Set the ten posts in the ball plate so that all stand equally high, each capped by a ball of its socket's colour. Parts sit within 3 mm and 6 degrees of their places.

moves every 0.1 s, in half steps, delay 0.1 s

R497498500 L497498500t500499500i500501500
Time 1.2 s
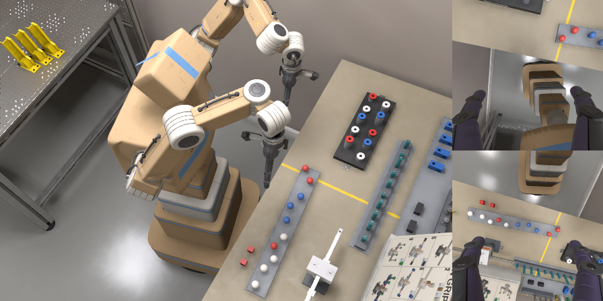C560 R508792404500600500529500596126t500426646i500574647e450738403 L526811478500600500471500404126t500575646i500426647e493738525

L497500503t500488500i500512500
L500502508
L500502508t500489500i500511500
Lt500493499i500510499
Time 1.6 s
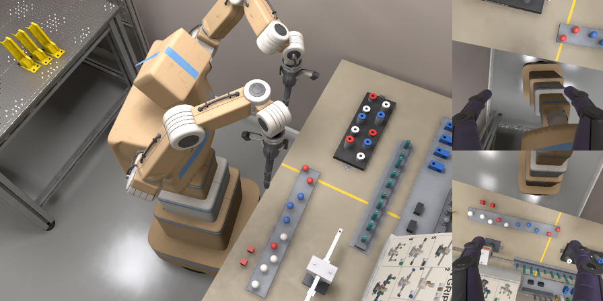C560 R508792404500600500529500596126t500426646i500574647e450738404 L527811479500600500471500404110t500564646i500437647e493739525

Lt500494500i500511500
Lt500495500i500511500
Lt500494500i500512500
Lt500493500i500512500
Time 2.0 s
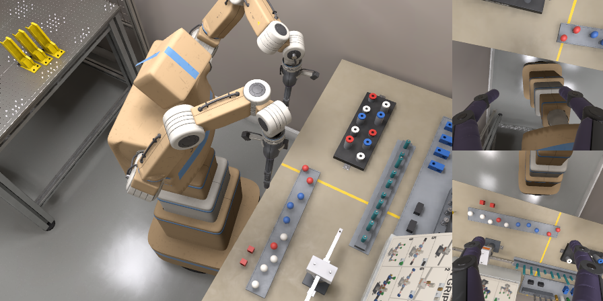C560 R508792404500600500529500596126t500426646i500574647e450738404 L527811479500600500471500404091t500556646i500449647e493739526

L497496500t500492500i500512500
L494494500t500492500i500512500
Lt500492500i500512500
Lt500492500i500512500
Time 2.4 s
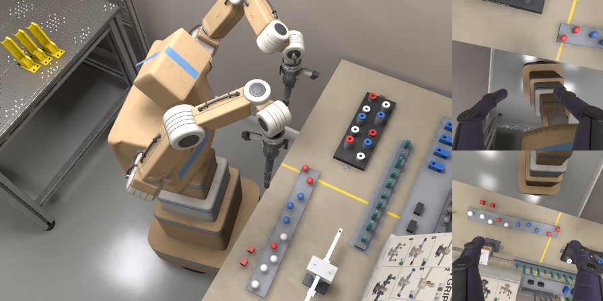C560 R508792404500600500529500596126t500426646i500574647e450738404 L526811479500600500471500404064t500546646i500465647e493738526

Lt500492500i500512500
Lt500489500i500512500
Lt500488500i500505500
R496494498 L497494500t500488500i500505500
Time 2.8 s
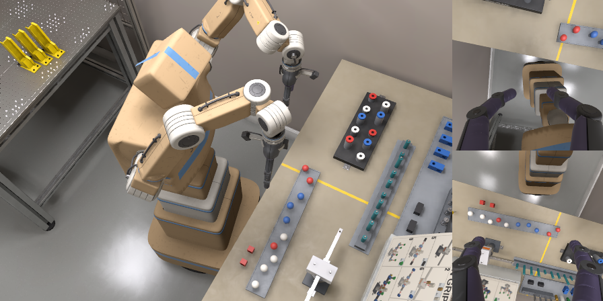C560 R508792404500600500529500596126t500426646i500574647e450738404 L526811479500600500471500404042t500536646i500477647e493738526

R494482500e497482494 L497482500t500488500i500502500e506488497
R494466500e495462491 L497464500t500494498i500512496e509472497
R497450500e496454496 L497450500t500497500i500501500e507462496
R497444500e497454503 L497444500t500493498i500509497e503460492
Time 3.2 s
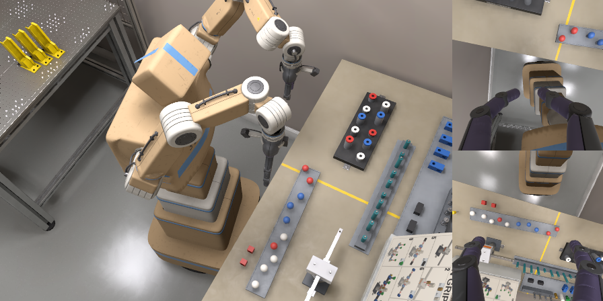C560 R508787404500600500529500596126t500426646i500574647e449734403 L526806479500600500471500404023t500523645i500483645e493735526

R497446500e494454500 L497446500t500485495i500517493e503460492
R497454500e500458497 L497454500t500499500i500496501e507464493
R499468499e506462492 L496468498t500504502e516470499
Re506480492 Le516488499
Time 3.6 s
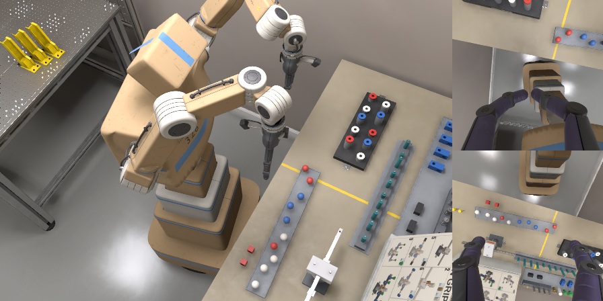C560 R508777404500600500529500596126t500426646i500574647e447723403 L526795479500600500471500404009t500516644i500490643e494726525

R497494500
hold
hold
L497496500
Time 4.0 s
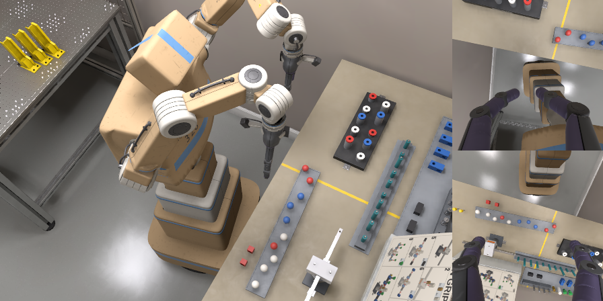C560 R508776404500600500529500596126t500426646i500574647e447720402 L526795479500600500471500404024t500521646i500480646e496725526

R496498498
B500500496
B501500488
B502501479
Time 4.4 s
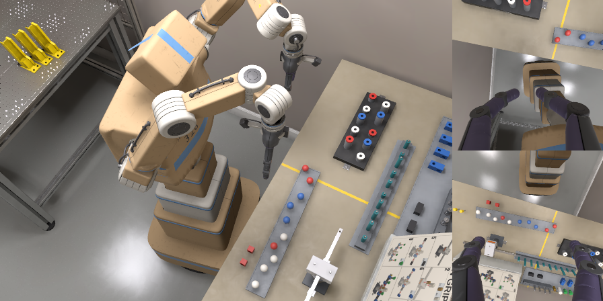C560 R507776404500600500530500595126t500426646i500574647e447720402 L527795478500600500470500404024t500521646i500480646e496725525

B503501470
B503501462
B504501454
B504501447
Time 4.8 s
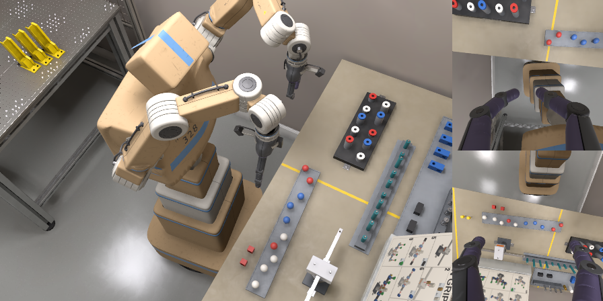C560 R503776396500600500539500592126t500426646i500574647e443720400 L529795468500600500461500408024t500521646i500480646e502725519

B505502440
B506502433
B506502428
B506502424
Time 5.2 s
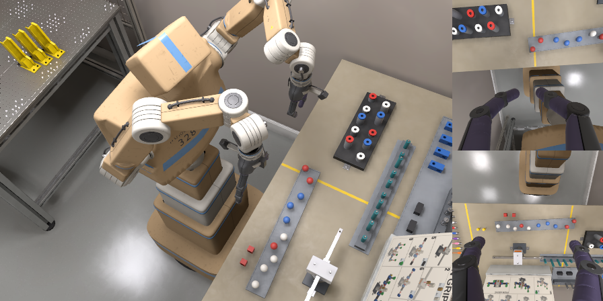C560 R491776383500600500555500583126t500426646i500574647e434720398 L530795449500600500445500416024t500521646i500480646e512725505

B507502421
B507502419
B507502417
B507502416
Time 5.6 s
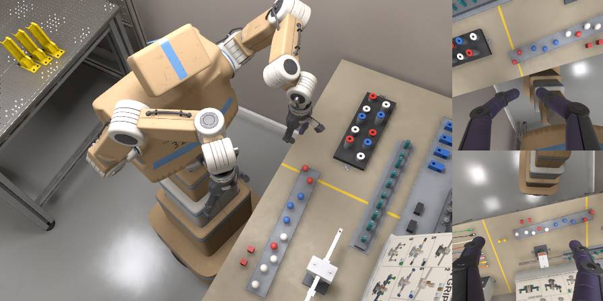C560 R473776369500600500573500568126t500426646i500574647e421720398 L527795425500600500427500432024t500521646i500480646e522725483

B507502416
B507502417
B507502420
B506502425
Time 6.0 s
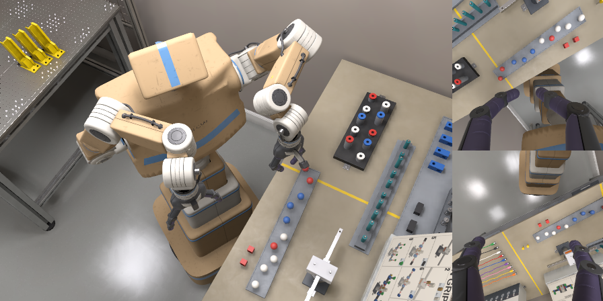C560 R452776360500600500588500548126t500426646i500574647e408720400 L517795401500600500412500452024t500521646i500480646e527725458

B506502426
B506502433
B506502437
B505501445
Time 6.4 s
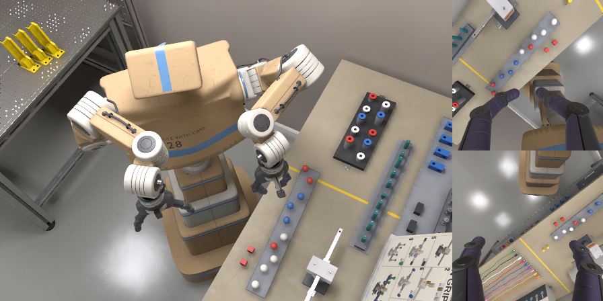C560 R432776357500600500596500529126t500426646i500574647e397720406 L504795382500600500404500471024t500521646i500480646e526725436

B504501453
B503501460
B502501467
B502501476
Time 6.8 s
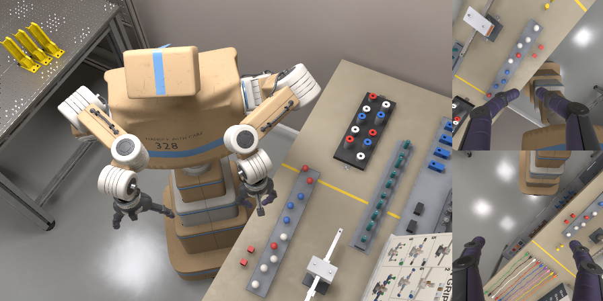C560 R419776357500600500599500515126t500426646i500574647e391720410 L494795372500600500401500484024t500521646i500480646e523725422

B502500485
hold
hold
hold
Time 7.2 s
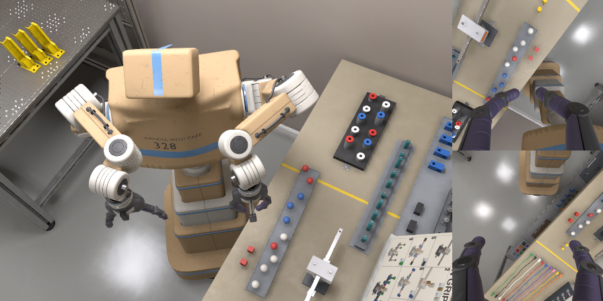C560 R415776357500600500599500512126t500426646i500574647e389720412 L491795370500600500401500488024t500521646i500480646e521725417

hold
hold
hold
hold
L496500504501500501500
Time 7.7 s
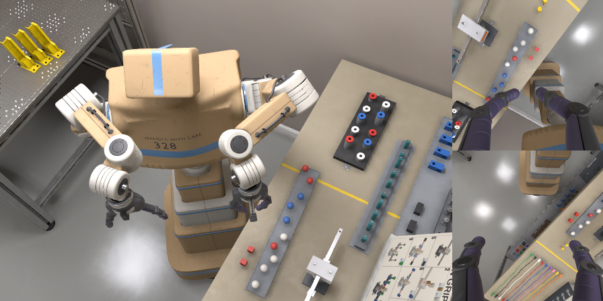C560 R415776357500600500599500512126t500426646i500574647e389720412 L491795370500600500401500488024t500521646i500480646e521725417

L491504505501500504500
L484510507505500509500
L477516511508500514500
L470520512512500519500e525534468
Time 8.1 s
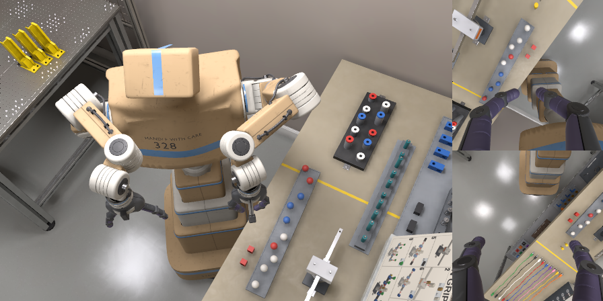C560 R415776357500600500599500512126t500426646i500574647e389720412 L489797371496600503401496488024t500521646i500480646e523726416

L464522514515500525500e532546461
L461522517517498530500e538552462
L460522519520494533500e544560465
L461518520521492537500e549572465
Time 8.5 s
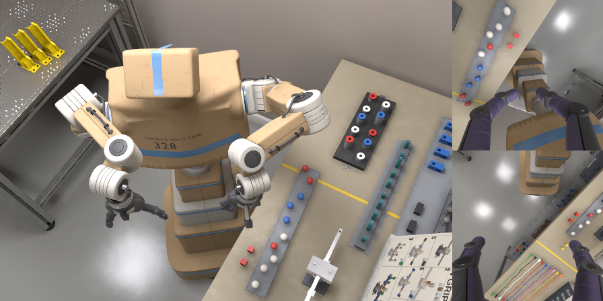C560 R415776357500600500599500512126t500426646i500574647e389720412 L481802373477596514403479486024t500521646i500480646e530734409

L464512517524488540500e555582468
L473506515527484543500e557590474
L481502509528480545500e561600484
L496498504528476545500e562604496
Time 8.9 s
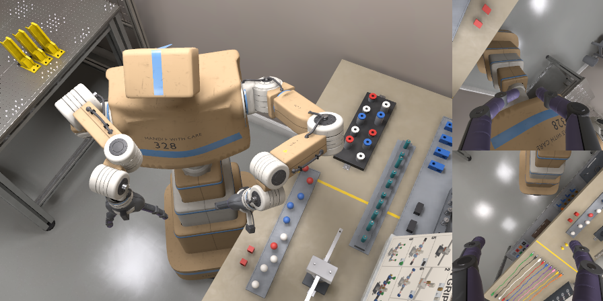C560 R415776357500600500599500512126t500426646i500574647e389720412 L473804377448581527415456470024t500521646i500480646e541751403

L511494498530470543500e563606509
L529494492531466542500e564606522
L544498489531462539500e558606539
L560504485530458535500e558600550
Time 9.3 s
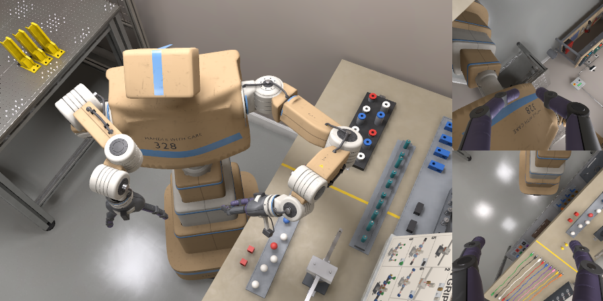C560 R415776357500600500599500512126t500426646i500574647e389720412 L477803375420554526442442442024t500521646i500480646e555773405

L576510484530456529500e552586564
L590516487530454526500e551574575
L601520493530452521500e545562584
L608522501529452514500e540546589
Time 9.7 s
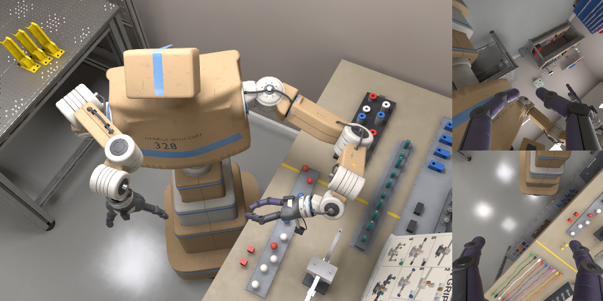C560 R416776357500600500599500512126t500426646i500574647e389720412 L497806371405531502482451414024t500521646i500480646e570795424

L609522508528454509500e535528590
L607520515527456505500e531512589
L601514520524460499500e526496577
L591510524523464495500e520484571
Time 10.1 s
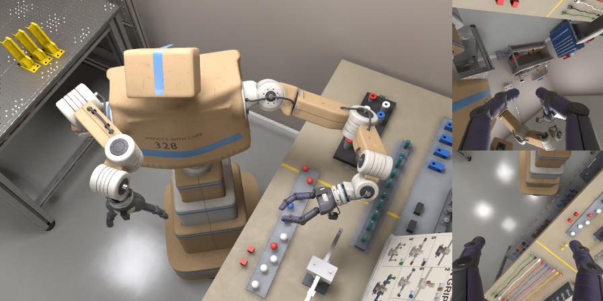C560 R416776357500600500599500512126t500426646i500574647e389720412 L518810372406528479511467406024t500521646i500480646e575799439

L580504527523468492500e516474561
L573498528520472489500e511468553
L560494526517476489500e511462544
L549492523516480488500e507460534
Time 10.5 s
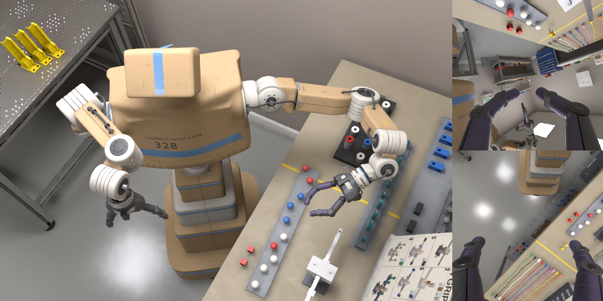C560 R416776357500600500599500512126t500426646i500574647e389720412 L536811376415538463531480407024t500521646i500480646e579794453

L538488520513484488500e506462524
L526486516512488489500e502460520
L518488513510490490500e504464516
L514488512507494490500
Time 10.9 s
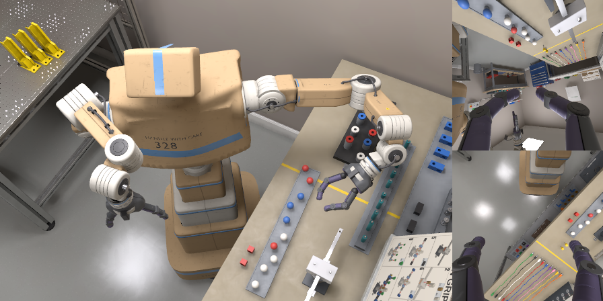C560 R415776357500600500599500512126t500426646i500574647e389720411 L545809379423548458541487410024t500521646i500480646e580786460

L508490509504496493500
L504492507504496496500
hold
hold
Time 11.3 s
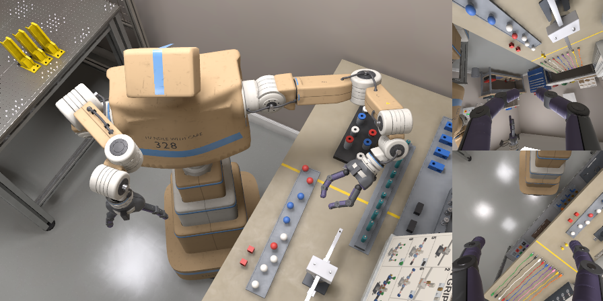C560 R415776357500600500599500512126t500426646i500574647e389720411 L547808380427553458543489411024t500521646i500480646e580782461

hold
hold
hold
L494496505
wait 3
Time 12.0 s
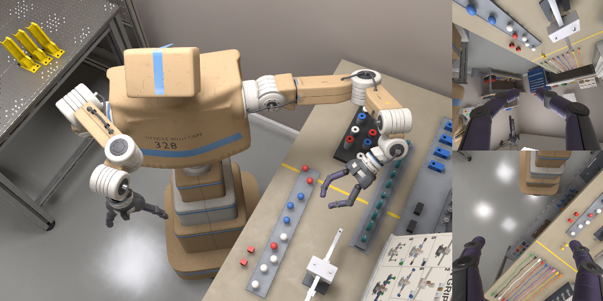C560 R415776357500600500599500512126t500426646i500574647e389720411 L547808380426553458543489411024t500521646i500480646e580782461

L498498504501498499500
L510506505507494496500
L527518505517486492500
L545532507529478487500e497452500
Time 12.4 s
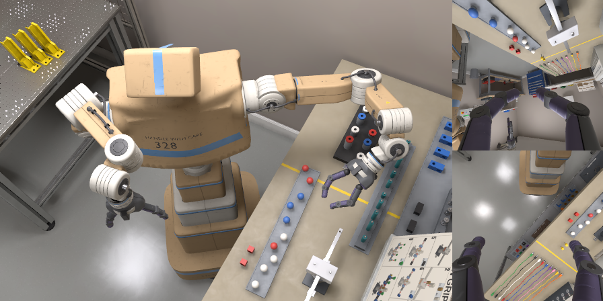C560 R415776357500600500599500512126t500426646i500574647e389720411 L549809380429556458546491411024t500521646i500480646e580781461

L562542510539470483500
L573548511546466476500
L580546510549462468500
L582544505551462463500
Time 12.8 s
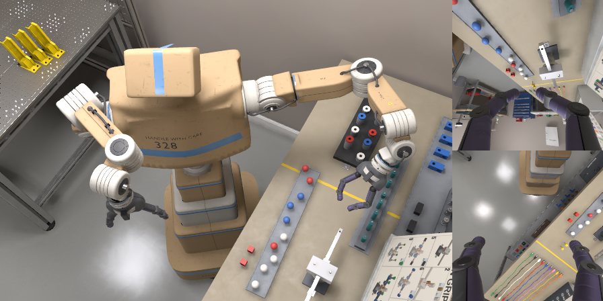C560 R416776357500600500599500512126t500426646i500574647e389720412 L564820382447576464564508424024t500521646i500480646e579769460

L578540501548464460500e469428423
L567538492544468459500e465448410
L551534485538474459500
L537532481531482463500
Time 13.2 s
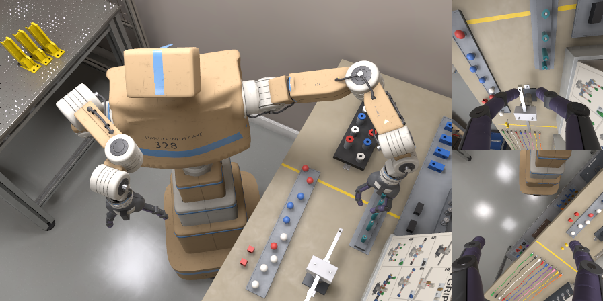C560 R416776357500600500599500512126t500426646i500574647e389720412 L582830381481597487584509447024t500521646i500480646e570752440

L523528481522488468500
L512522483515492478500
L506514489510496485500
L499504496503498492500
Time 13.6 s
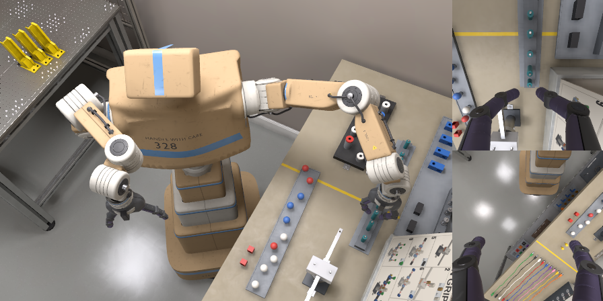C560 R415776357500600500599500512126t500426646i500574647e389720412 L586836377499600500589501454024t500521646i500480646e564751427

hold
hold
hold
hold
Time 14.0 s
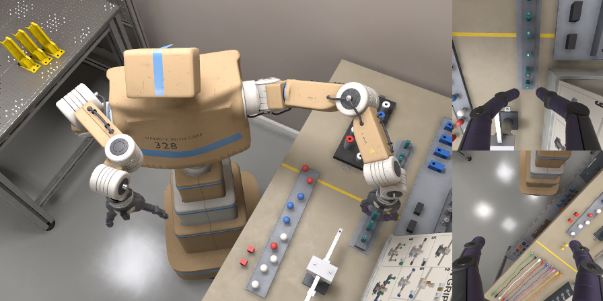C560 R416776357500600500599500512126t500426646i500574647e389720412 L586836377500600500589500454024t500521646i500480646e564751427

hold
L499496501
hold
L499496501
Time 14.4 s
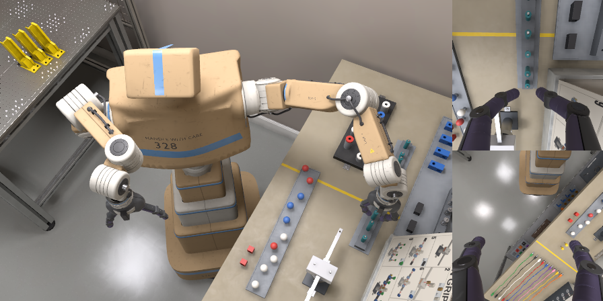C560 R415776357500600500599500512126t500426646i500574647e389720412 L586836377500600500589500454024t500521646i500480646e564751427

hold
hold
L498500504
L500518508
L504540513
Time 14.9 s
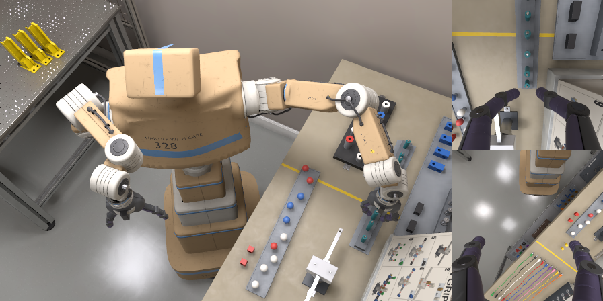C560 R415776357500600500599500512126t500426646i500574647e389720412 L587836377500600500589500454024t500521646i500480646e564751427

L504568510
L501586507
L498572504
L497546503t500495500i500504500
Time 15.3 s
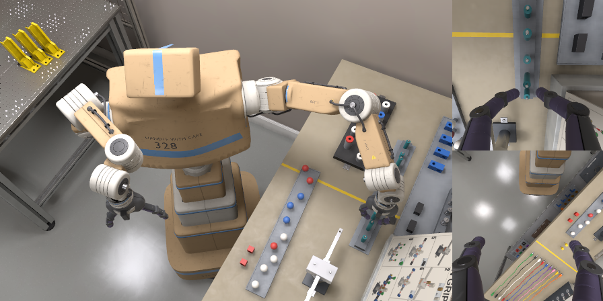C560 R416776357500600500599500512126t500426646i500574647e389720412 L588850378500600500589500454024t500521646i500480646e567758426

L497522503
L497508503t500495500i500505500
Lt500495500i500505500
Lt500495500i500504500
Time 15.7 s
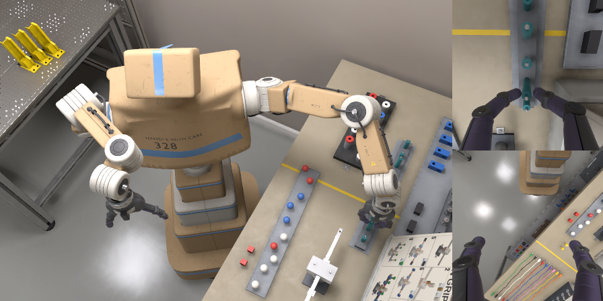C560 R415776357500600500599500512126t500426646i500574647e389720412 L588858378500600500589500454015t500516646i500484646e568761425

Lt500495500i500505500
L497494503t500496498i500507497
L497482503t500489494i500519491
L498464504t500482490i500529484
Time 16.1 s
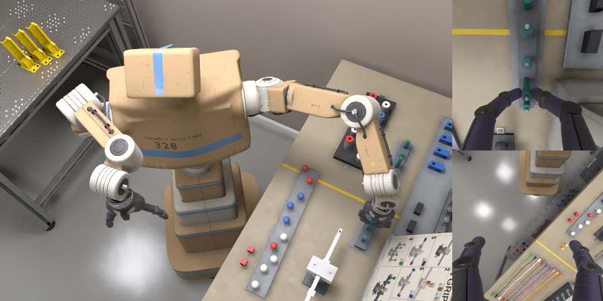C560 R415776357500600500599500512126t500426646i500574647e389720412 L588857378500600500589500454011t500513646i500485647e568761425

L498434507t500480490i500530484
L498412513
L502408531
L507416551
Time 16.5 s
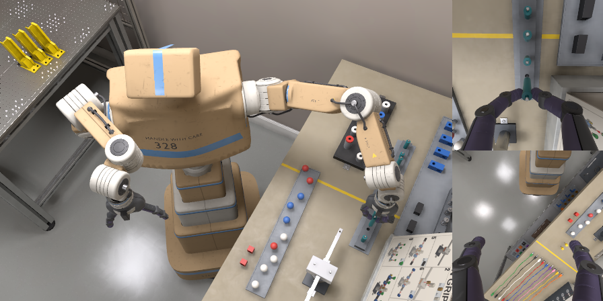C560 R416776357500600500599500512126t500426646i500574647e389720412 L588846379500600499589500454008t500512645i500487646e567755429

L513444578
L518476598e517484577
L519496608e516490584
L519504611e510492587
